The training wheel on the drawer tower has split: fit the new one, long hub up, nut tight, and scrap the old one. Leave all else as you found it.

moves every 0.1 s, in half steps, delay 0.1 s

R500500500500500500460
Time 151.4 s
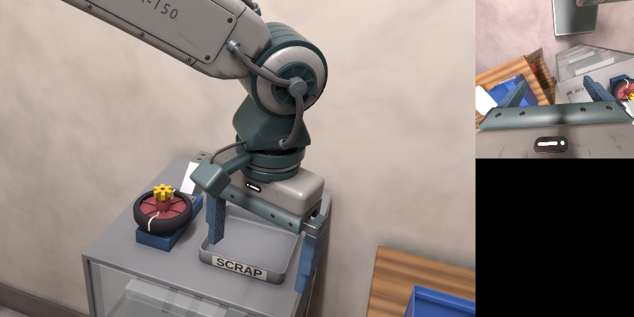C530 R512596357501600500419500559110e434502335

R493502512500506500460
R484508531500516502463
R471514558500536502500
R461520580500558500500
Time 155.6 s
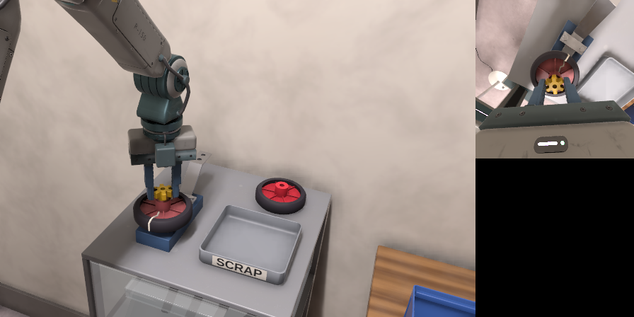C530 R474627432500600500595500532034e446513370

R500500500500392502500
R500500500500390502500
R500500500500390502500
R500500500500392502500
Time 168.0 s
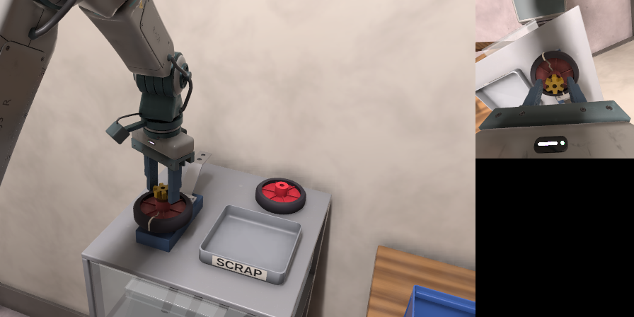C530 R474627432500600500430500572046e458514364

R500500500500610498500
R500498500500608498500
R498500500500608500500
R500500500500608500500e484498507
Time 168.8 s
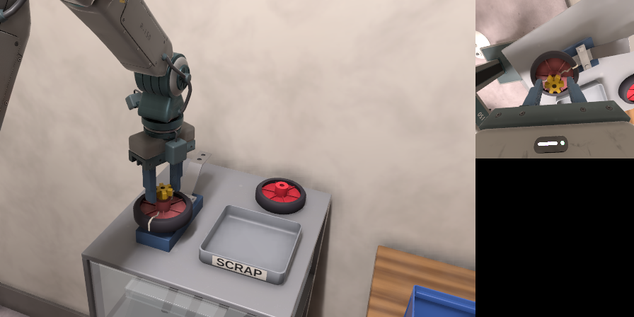C530 R474627432500600500574500567046e448513368

R500498500500546500500
hold
R500500500500500500500
R500500500500500500483
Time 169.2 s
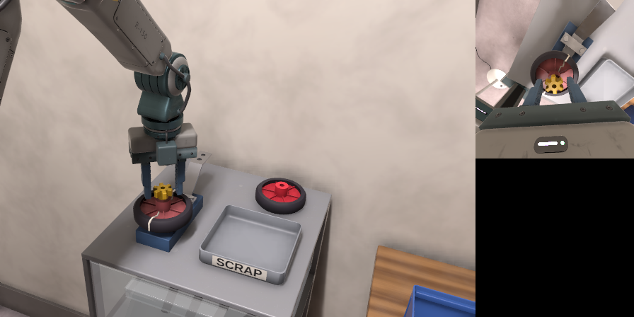C530 R474626432500600500595500531046e446512370

R500500500
hold
hold
R502500500500478500493
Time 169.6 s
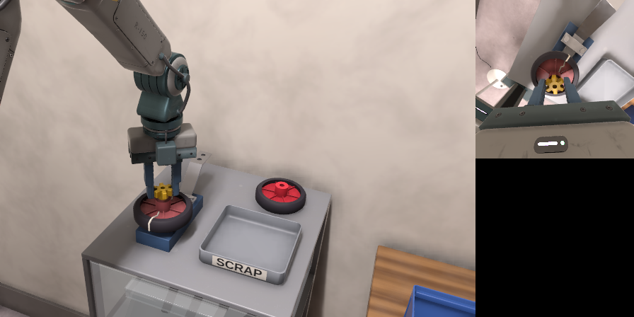C530 R474627432500600500595500531034e446512370

R502500500500436500504
R502500500500404500500
R502500500500392500500
R502500500500390500500e527502486
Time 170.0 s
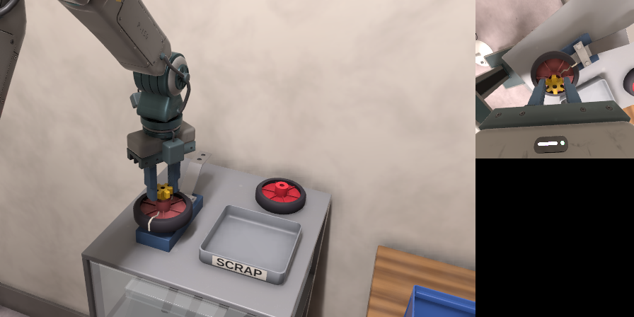C530 R474626432500600500568500573034e448513369

R502500500500390500500
R502500500500390502500
R502500500500390502500
R502500500500390502500
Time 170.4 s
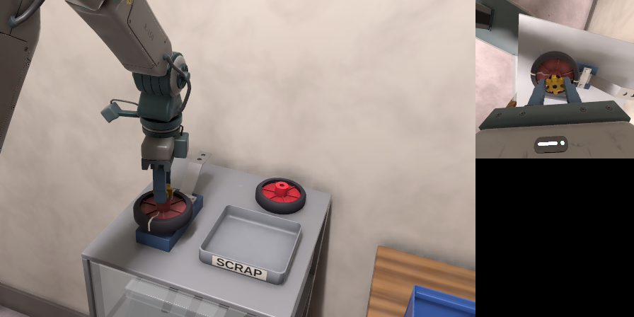C530 R474626432500600500485500599034e454513366

R502500500500390502500
R502500500500390500500
R502500502500390500500e531508486
R502500502500390502500
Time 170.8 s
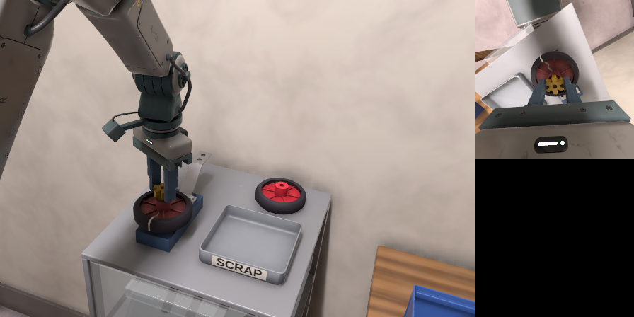C530 R474626431501600500424501565034e457514364

R502500502500392502500
R502500502500390502500
R502500502502390502500
R500500502502390502500
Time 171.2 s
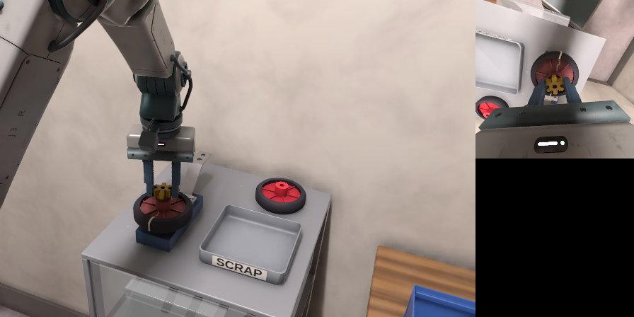C530 R474626431500600500400500491034e464516362

R500500502500392502500e541516484
R500500502500392502500
R500500502500390502500
R500500500500390502500
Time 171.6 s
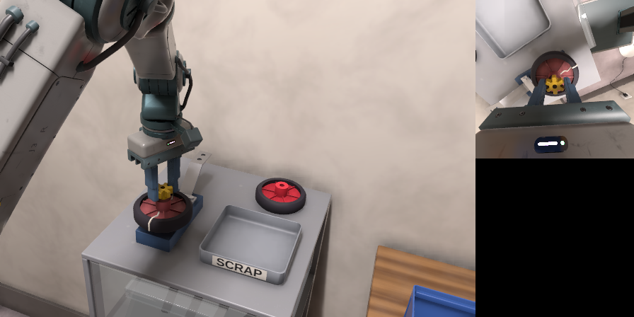C530 R474626431501600500438500422034e471519359

R500500500500392502500
R500500500500392502500e551532485
R500500500500390502500
R500500500500390502500
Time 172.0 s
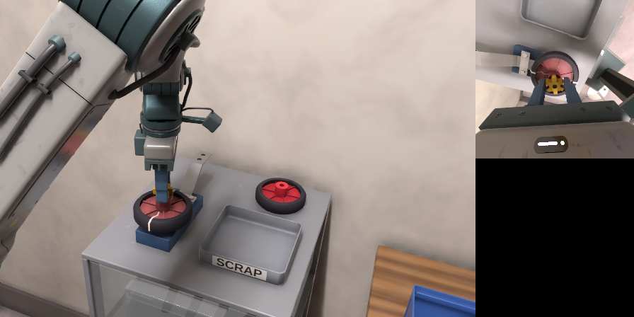C530 R474626432501600500513500401034e480524355

R500500500500392502500
R500500500500412502500
R500500500500454502500
R500500500500486500500
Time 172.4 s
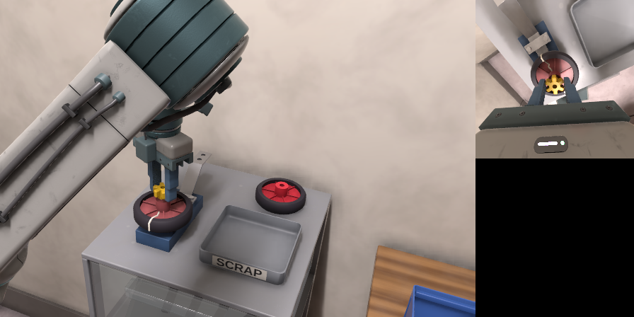C530 R474626432500600500574500432034e489531353

hold
hold
R500500500500500500512
hold
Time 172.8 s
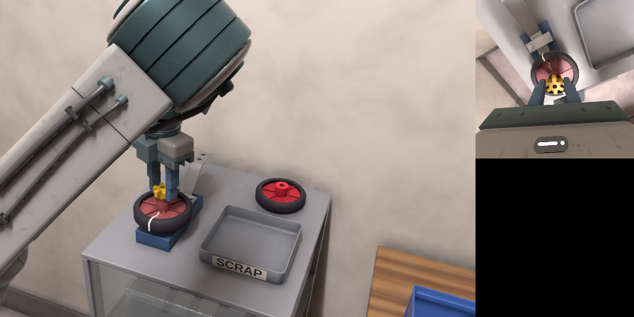C530 R474626432500600500575500434034e490531353

hold
hold
R500500498500522500500
R500500498500564500500e480484505
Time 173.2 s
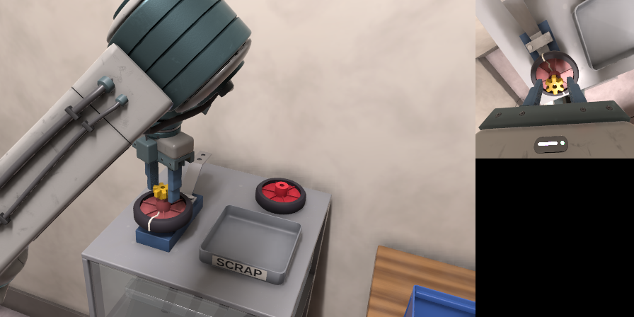C530 R474627432500600500574500433046e489531353

R498500500500596500500
R498500502500606500500
R500498500500608500500
R500498500500608500500
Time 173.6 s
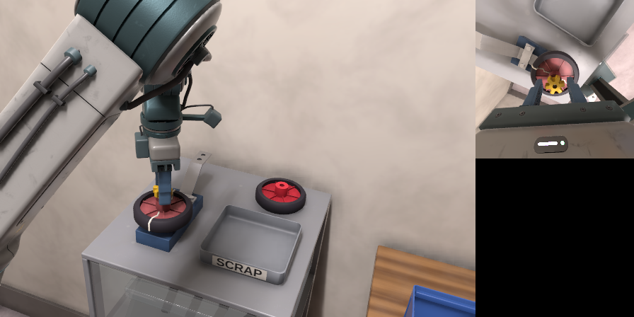C530 R474627432500600500515500401046e483526355

R500500500498608500500
R500500500498610500500
R500500500500610500500e463480512
R500500498500608500500
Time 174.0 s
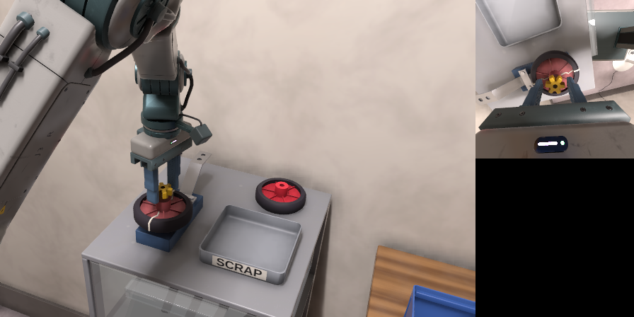C530 R474627432500600500438500421046e473520358

R502500500500608500500
R500498500500608498500
R500498500500608498500
R500500500498608500500
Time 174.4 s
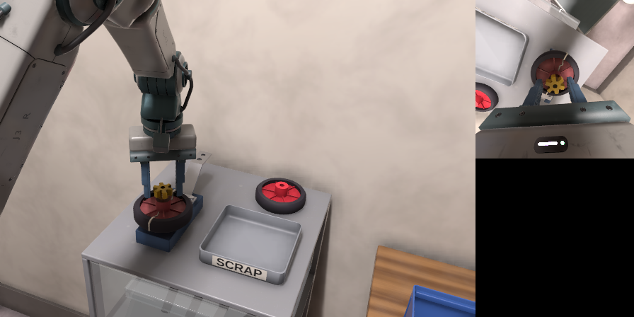C530 R474626432500600500401501490046e465516361

R500500500500608500500e479494511
R500500500500610500500
R500500498500610500500
R500500500500608500500
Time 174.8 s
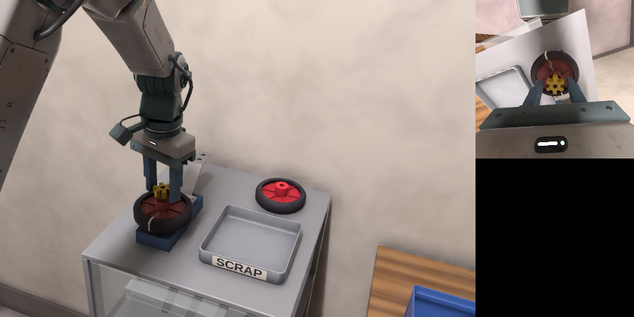C530 R474626432500600500431500572046e458514364

R500500500500608500500
R500500500500608500500
R500500500498608498500
R500500500498608498500
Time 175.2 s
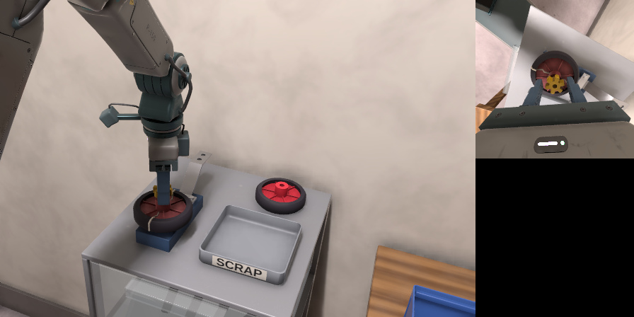C530 R474626432500600500504500600046e452513367

R500500500500608500500
R500500500500610500500e486498505
R500498500500610500500
R500498500500608498500
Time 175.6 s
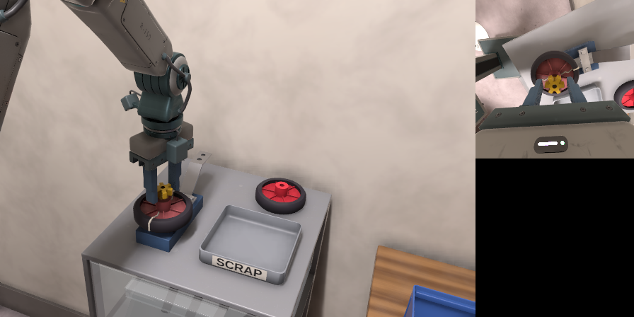C530 R474626432500600500568500573046e449513368

R500500500500588498500
R500500500500546500500
hold
hold
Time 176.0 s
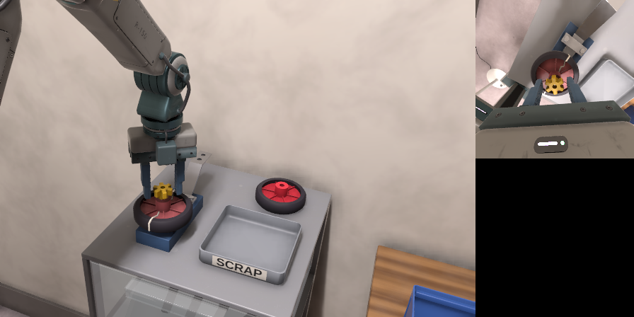C530 R474626432500600500595500531046e446512370

R500500500500500500483
hold
hold
hold
R502500500500478500493
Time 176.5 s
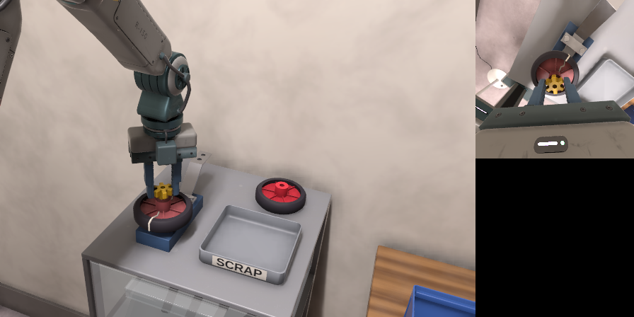C530 R474626432500600500595500531034e446512370

R502500500500436500504
R502500500500404500500
R502500500500394500500
R502500500500392500500
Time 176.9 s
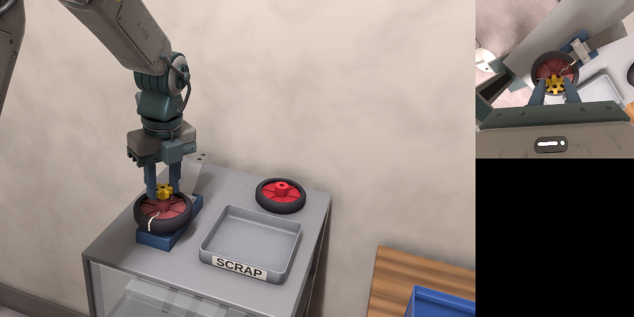C530 R474626432500600500575500566034e448513369

R502500500500390500500e527502488
R502500500500390502500
R502500500500390502500
R502500500500390502500
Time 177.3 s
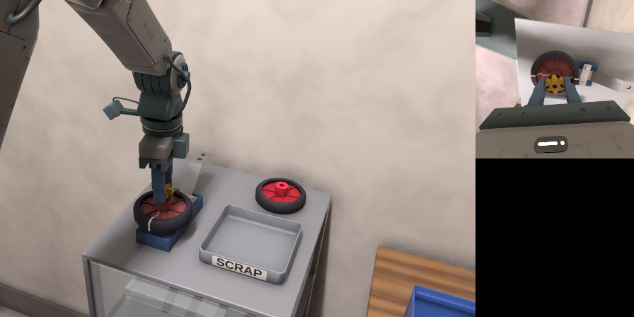C530 R474626432500600500505500600034e453513366

R502500500500392502500
R502500500500392500500
R500500500502390500500
R500500500500390502500e533510486
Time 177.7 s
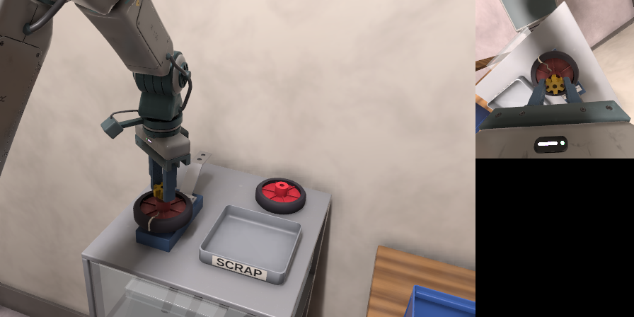C530 R474626431500600500431501573034e457514364

R500500500500392502500
R502500500500392502500
R500500500500390502500
R500500500500390502500
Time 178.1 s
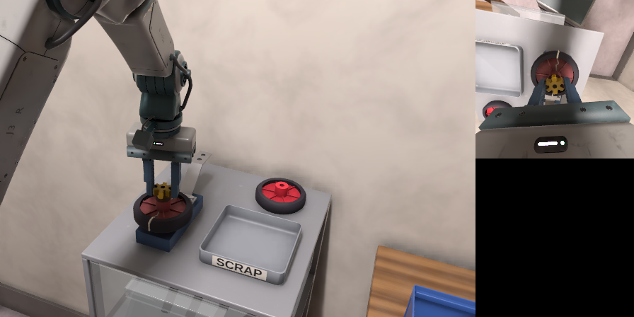C530 R474626431501600500400501501034e463516362

R500500500500392502500e541518484
R500500500500392502500
R500500500500392502500
R500500500500392502500
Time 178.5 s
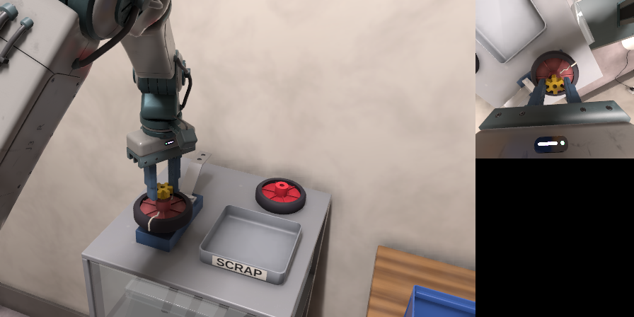C530 R474626431501600500430501428034e471519358

R500500500500390502500
R500500500500390502500
R500500500498392502500e553536487
R500500500498392502500
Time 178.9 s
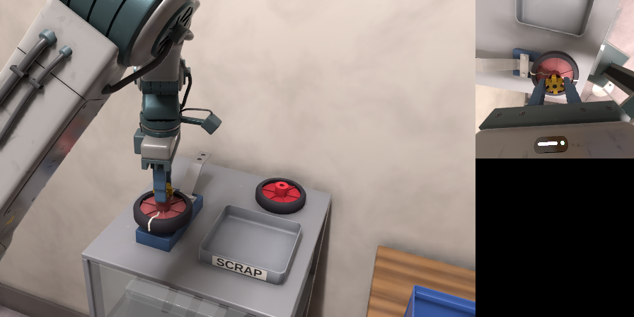C530 R474626431501600501504500400034e479523355

R500500500500392502500
R500500500500412502500
R500500500500454500500
R500500500500486500500
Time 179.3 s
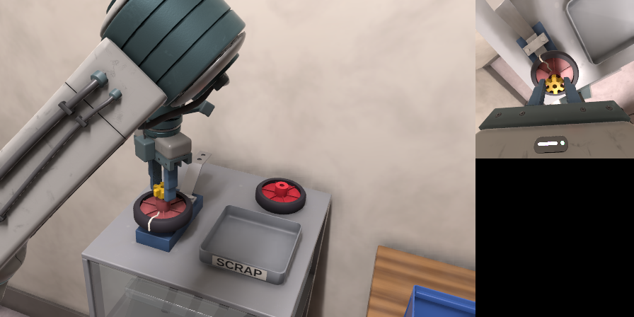C530 R474626432500600500571500429034e489531353

hold
hold
R500500500500500500512
hold
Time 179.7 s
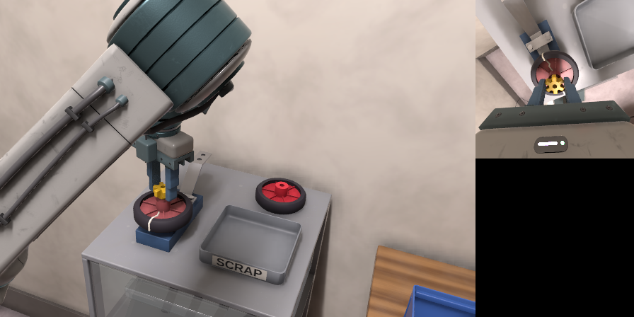C530 R474626432500600500575500434034e490531353

hold
hold
R500500500500520500500
R500502500500562500500
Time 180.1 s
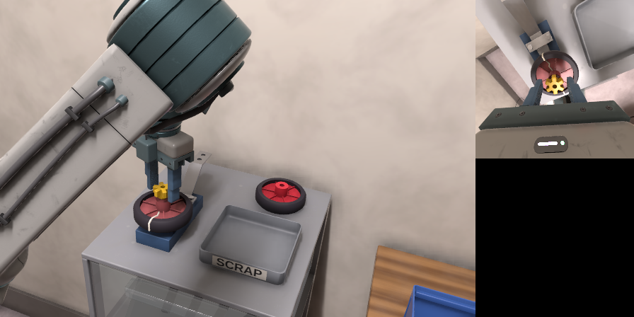C530 R474626432500600500571500430046e489531353

R500500500500596500500
R498498500500608500500e461468510
R500498500500608500500
R500500500500608500500
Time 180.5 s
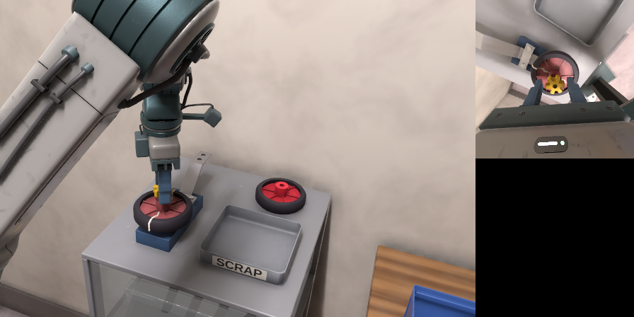C530 R474626432500600500515500401046e483525355

R500500500500610500500
R500500500498610500500
R500500500498608500500
R500500500500608500500
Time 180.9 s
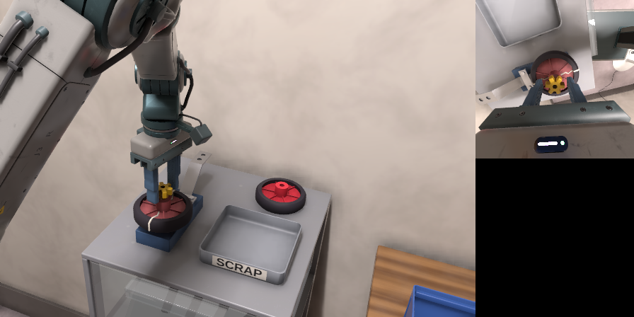C530 R474626432500600500438500421046e473520358

R500498500500608498500e467486510
R500498498500608500500
R500500500500608500500
R500500500498608500500
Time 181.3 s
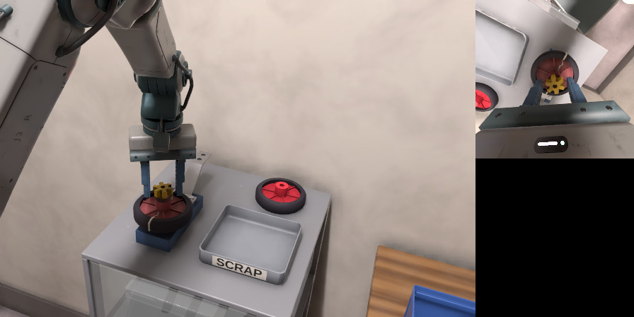C530 R474626432500600500401500490046e466516360

R500500500498608500500
R500500500500610500500
R500500500500610498500
R500500500500608498500
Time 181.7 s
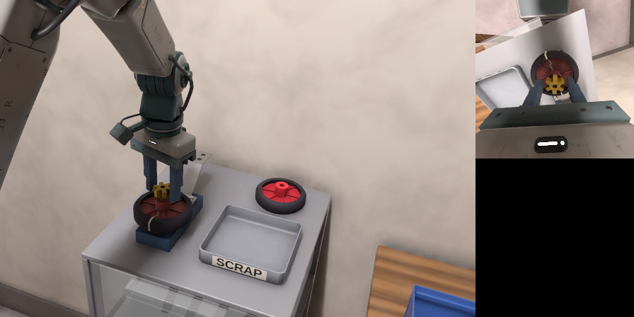C530 R474626432500600500431500572046e457514364

R500500500500608500500e482496509
R500498500500608500500
R502500500500608500500
R500500500500608500500
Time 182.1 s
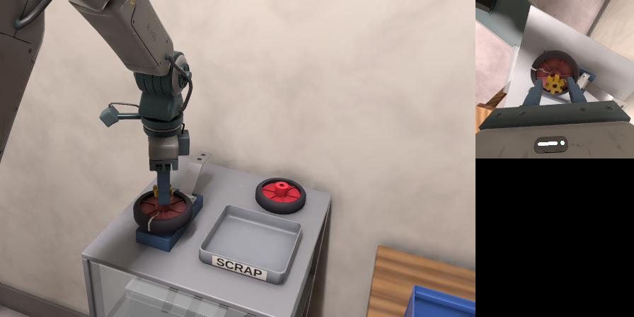C530 R474626432500600500493500600046e454513366

R500500500500610500500
R500500500498610498500
R500500500498608498500
R500500500500608500500
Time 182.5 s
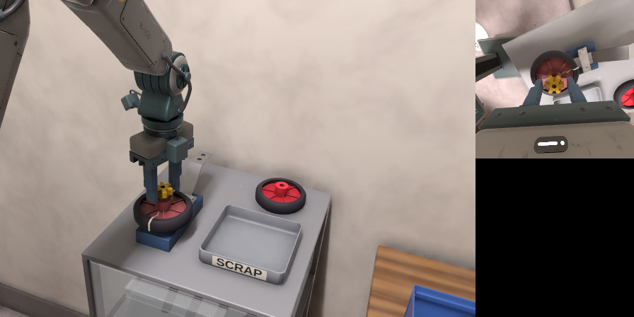C530 R474626432500600500568500574046e449513368

R500498498500588500500e490498503
R500498498500546500500
hold
hold
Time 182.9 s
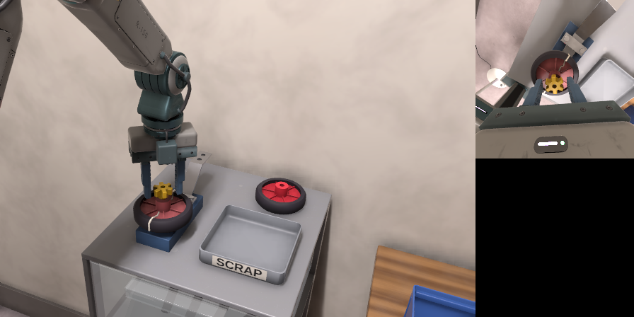C530 R474626432500600500595500531046e446512369

R500500500500500500483
hold
hold
hold
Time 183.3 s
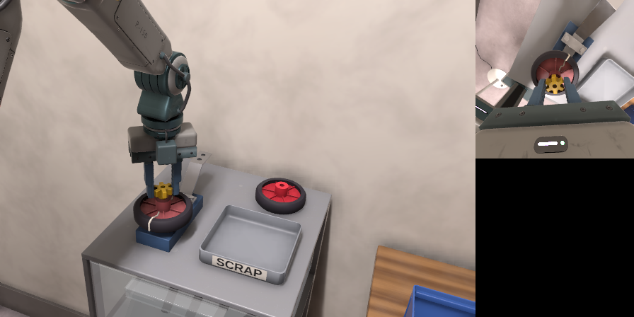C530 R474626432500600500595500531034e446512369

R500500502500478500500
R500500502500436500493
R500500502500404500504
R500500500502392500500
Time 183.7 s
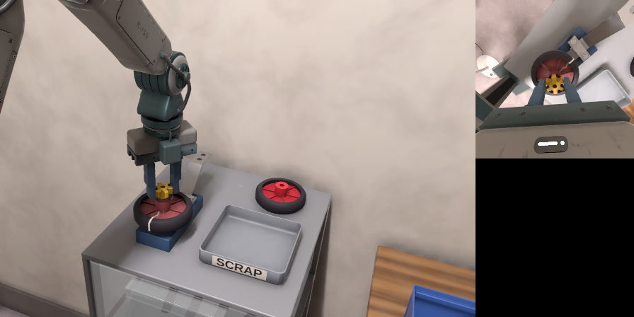C530 R474626432500600500575500566034e448512369

R500500500502388500500
R500500500500388500500
R500500500500390502500
R500500500500390502500e529506486
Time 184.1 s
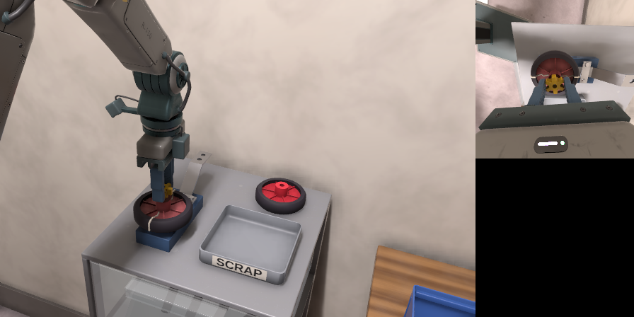C530 R474626432500600500513500599034e451513367

R500500500500390502500
R500502500500390502500
R500502500500390502500
R500502500500390502500
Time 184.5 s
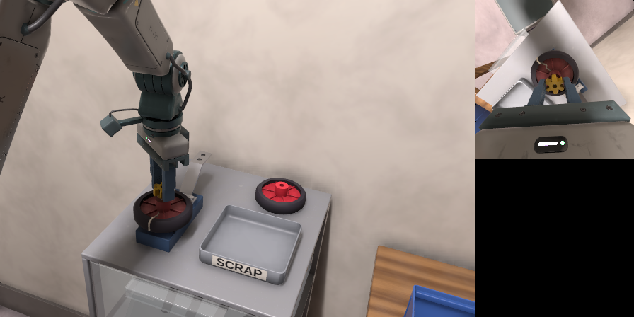C530 R474626432500600500437500578034e456514365

R500502500500390502500
R500502500500390502500e535510486
R500502500500390502500
R500500500500390502500
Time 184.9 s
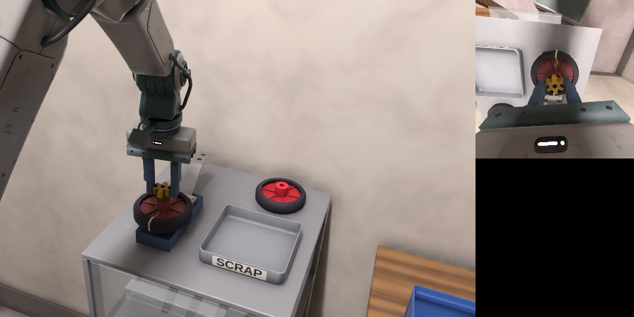C530 R474626432501600500400501508034e462515362

R500500500500390502500
R500500500500390502500
R500500500500390502500e547520483
R500500500500390502500
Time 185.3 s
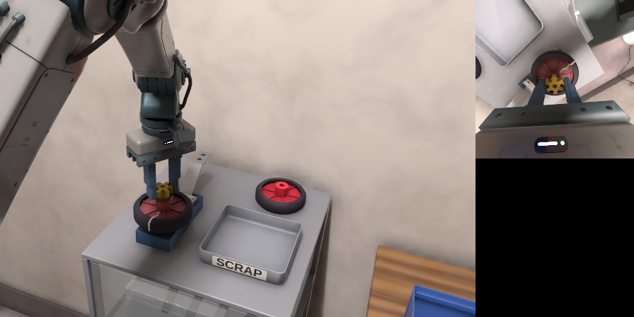C530 R474626432501600500426501433034e468517359

R500500500500390502500
R500500500500390502500
R500500500500410502500
R502496500500452500500
